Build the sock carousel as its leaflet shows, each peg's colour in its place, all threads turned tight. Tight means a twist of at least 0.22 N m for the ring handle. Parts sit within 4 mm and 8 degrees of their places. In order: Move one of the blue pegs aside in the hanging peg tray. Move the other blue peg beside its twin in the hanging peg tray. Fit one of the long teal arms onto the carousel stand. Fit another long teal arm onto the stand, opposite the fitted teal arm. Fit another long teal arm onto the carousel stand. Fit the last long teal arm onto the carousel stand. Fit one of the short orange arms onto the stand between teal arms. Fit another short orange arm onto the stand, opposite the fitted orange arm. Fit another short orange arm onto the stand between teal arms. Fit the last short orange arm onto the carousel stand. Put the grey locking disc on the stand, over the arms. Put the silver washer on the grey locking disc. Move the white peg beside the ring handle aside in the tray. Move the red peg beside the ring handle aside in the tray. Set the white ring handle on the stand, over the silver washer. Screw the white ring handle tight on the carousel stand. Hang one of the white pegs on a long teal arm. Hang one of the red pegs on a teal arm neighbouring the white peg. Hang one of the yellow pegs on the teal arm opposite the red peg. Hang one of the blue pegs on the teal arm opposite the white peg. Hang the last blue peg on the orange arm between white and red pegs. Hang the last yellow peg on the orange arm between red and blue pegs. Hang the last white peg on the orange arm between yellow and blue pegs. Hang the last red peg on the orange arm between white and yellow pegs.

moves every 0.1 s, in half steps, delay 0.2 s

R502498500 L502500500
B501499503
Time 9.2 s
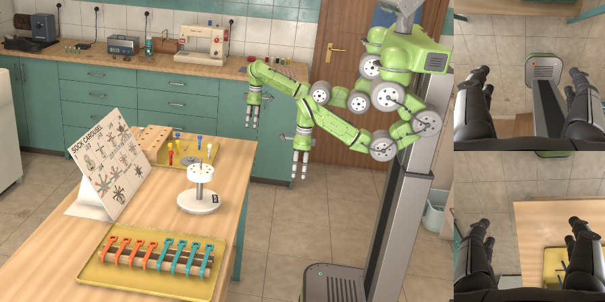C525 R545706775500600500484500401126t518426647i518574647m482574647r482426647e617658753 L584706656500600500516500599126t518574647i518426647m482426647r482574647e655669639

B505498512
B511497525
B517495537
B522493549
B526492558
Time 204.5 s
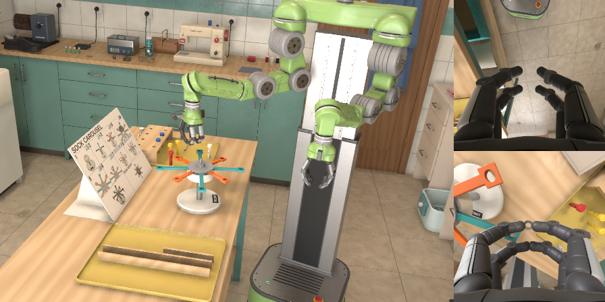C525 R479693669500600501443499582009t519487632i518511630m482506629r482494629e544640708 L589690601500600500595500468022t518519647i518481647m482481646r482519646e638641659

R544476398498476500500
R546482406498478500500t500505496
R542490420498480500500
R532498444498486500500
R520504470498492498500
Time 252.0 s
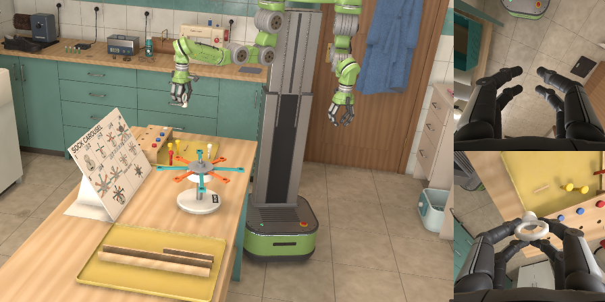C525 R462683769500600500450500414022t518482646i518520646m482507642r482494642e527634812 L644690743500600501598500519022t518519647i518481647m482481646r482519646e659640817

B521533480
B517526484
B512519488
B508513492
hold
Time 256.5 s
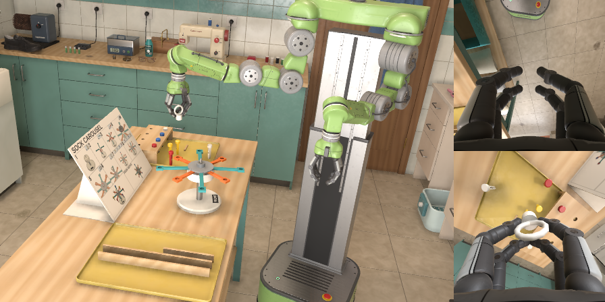C525 R457684727500600500410500456022t518482646i518520646m482507642r482494642e533634728 L595690605501600501592500462022t518519647i518481647m482481646r482519646e646640659

Ri501484495 B517504490
Ri501484494 B512503494
Ri501485495m500498499r500502499 B506502497
Ri501486495
Ri501486496r500501500
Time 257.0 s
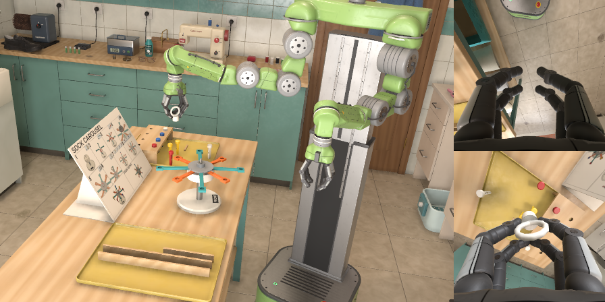C525 R455683724500600500409500459022t518482646i518520646m482507642r482494642e531634723 L588690597501600501591500458022t518519647i518481647m482481646r482519646e642640651

Ri501486496m500499500
Rt500508497i501486496
Ri501486495
Ri501487496m500499500r500500499
Rt500507498i501488496m500500499
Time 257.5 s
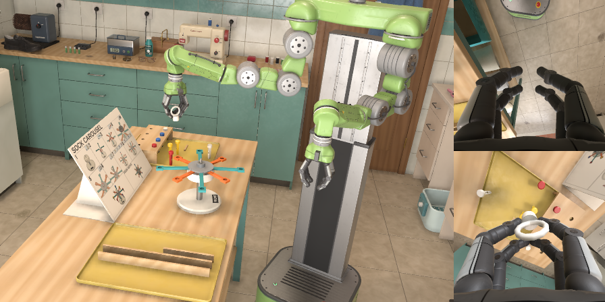C525 R455683725500600500409500460022t518482646i518520647m482508643r482493643e531634723 L588689598500600500591500458022t518519647i518481647m482481646r482519646e642640650

Ri501488496m500501500r500499500
Ri501487495m500499500r500501500
Rt500509496i501485494m500497499r500503499
R504498496i501485495
R508498480500494500500i501486495
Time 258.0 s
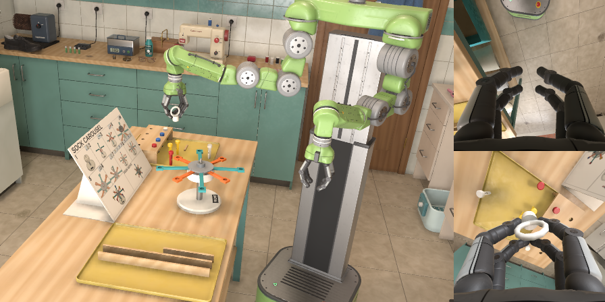C525 R455683725500600500409500460022t518481646i518520646m482508643r482493642e532634723 L588689597500600500591500458022t518519647i518481647m482481646r482519646e642640650

R512496460500488500500t500510497i501485495m500497499r500503499
R522494430498478500500i501484495
R530492404498470500500i501484495
R536494390498464500500i501484494
R538494386496464500500i501484494
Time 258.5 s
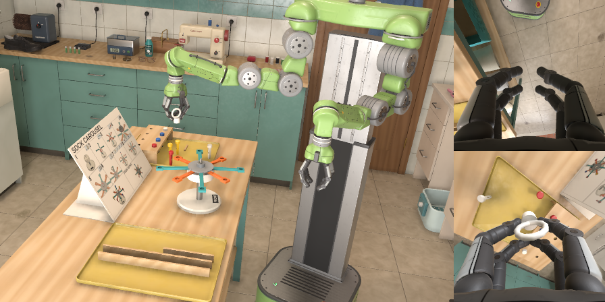C525 R458683714500600499414500449022t518482646i518520646m482507642r482494642e535634718 L588690597501600500591500458022t518519647i518481647m482481646r482519646e642640650

R540492384496462500500i501485495m500498499r500502499
R540494384496462500500t500509497i501486495
R540494386496462500500i501486495m500499499r500501499
R540494386496462500500i501487495
R540492384496462502500i501486495e504504456 Le498498498
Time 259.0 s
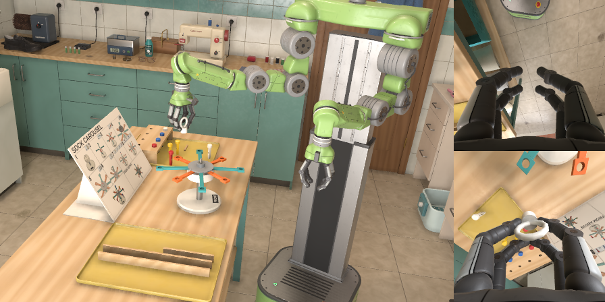C525 R467682683500600498436498423022t518482646i518520646m482507642r482494642e540634708 L588690597501600500591500458022t518519647i518481647m482481646r482519646e642640650

R542494384496462502500t500510496i501485494m500497499r500503499e504504454
R542492384496462502500i501484494e500500452 Le498498498
R542492388496464502500i501484494
R542498398496468502500i501484495m500497499r500503499
R538502412498472500500i501484495
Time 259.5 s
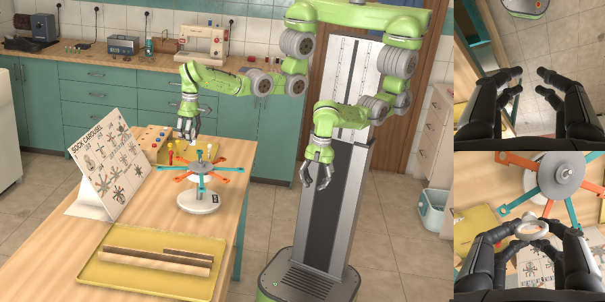C525 R477680652499600495466496406022t518482646i518520646m482507642r482494642e541634695 L588689597501600500591500458022t518519647i518481647m482481646r482519646e642639651

R528504440498480500500i501484495
R516502468498490502500i501483494
R508502490i501483494
Ri501483494
R502498502498500500500i501483494
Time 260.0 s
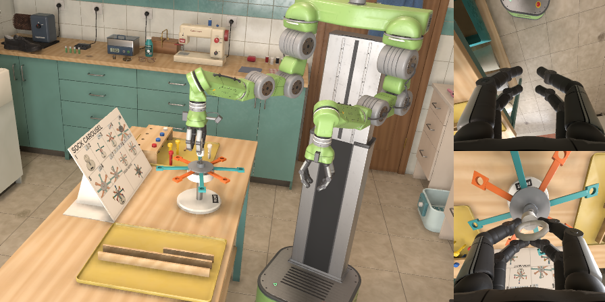C525 R484682635500600495484495401022t518482646i518520646m482507642r482494642e541634689 L588690597500600500591500458022t518519647i518481647m482481646r482519646e642639651

Ri501483494
Ri501483494
R504502500i501483494
R504504500i501483494
R506508500i501483494
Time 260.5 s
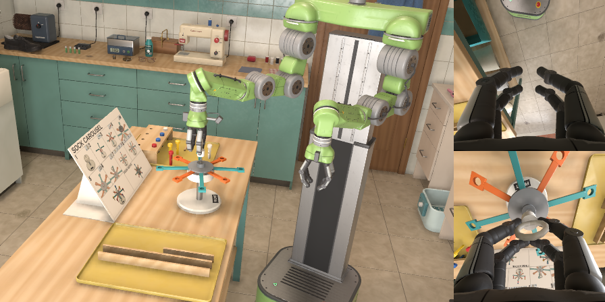C525 R484682634500600494484494401022t518482646i518520646m482507642r482494642e541635689 L588689597500600500591500458022t518519647i518481647m482481646r482519646e642639651

R506510498i501483494
R504512500i501483494
R504510500i501483494
R502508502i501483494
R502504502i501483494
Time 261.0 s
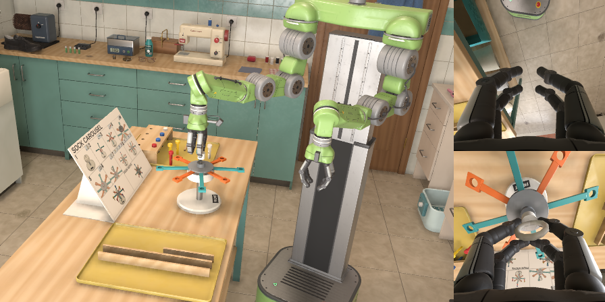C525 R485685634500600494484494401022t518482646i518520646m482507642r482494642e542636689 L588689597500600500591500458022t518519647i518481647m482481646r482519646e642639651

Ri501483494
Ri501483494
Ri501483494
Ri501483494
R504500500i501483494
R504508500i501483494
R502514502i501483494
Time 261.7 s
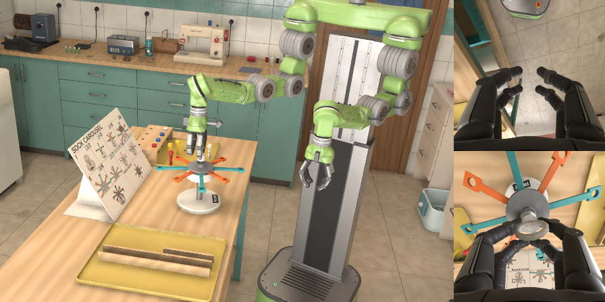C525 R485686634500600494484494401022t518482646i518520646m482507642r482494642e542637689 L588689597500600500591500458022t518519647i518481647m482481646r482519646e642639651

Ri501483494
R504502502i501484494
Ri501484494
Rt500510497i501484494
Rt500507498i501489496m500498499r500502499 L500500502t500503500i500496500m500497500r500504500
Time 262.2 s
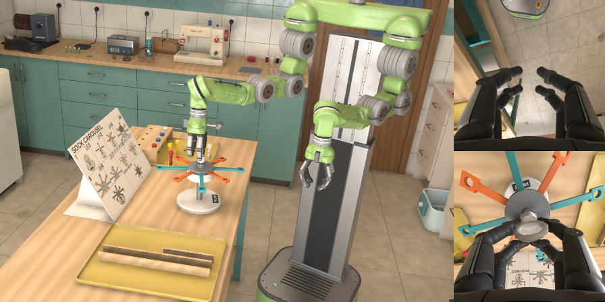C525 R485687634499600493484493401021t518482646i518519646m482507642r482494642e542638689 L588690597500600500591500458022t518519647i518481647m482481646r482519646e642639651

Rt500502500i500497500m500499500r500501500 L488498510500506504500t500506500i500494500m500494500r500507500
Rt500499500i500501500m500501500r500499500 L470498518502516508500i500494500
Rt500499500i500501500m500502500r500498500 L448500532502526514500
Rt500498500i500502500m500502500r500498500 L428500544500536520500
Rt500497500i500502500m500503500r500497500 L414498554500542526500
Rt500493500i500506500m500510502r500490502 L410498560498544528500
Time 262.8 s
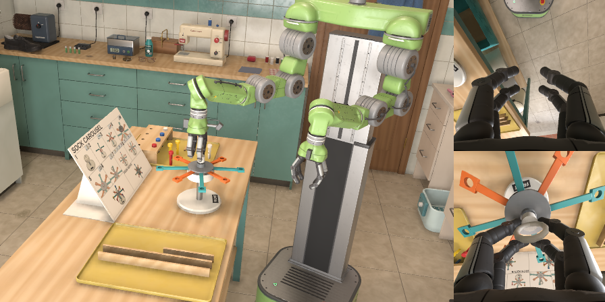C525 R485688634500600494484494401025t518480646i518521646m482509642r482492642e542638689 L577690603491600502582508443035t518525647i518475647m482475646r482526646e640641652

Rt500488500i500511500m500519503r500480503 L408500564496546528500
Rt500486500i500514500m500523503r500476503 L410500564494548530500
Rt500491500i500510500m500518502r500481502 L410500566492548532500
Rm500511501r500489501 L414500566490546532500
R502494500r500495501 L416500568488544532500
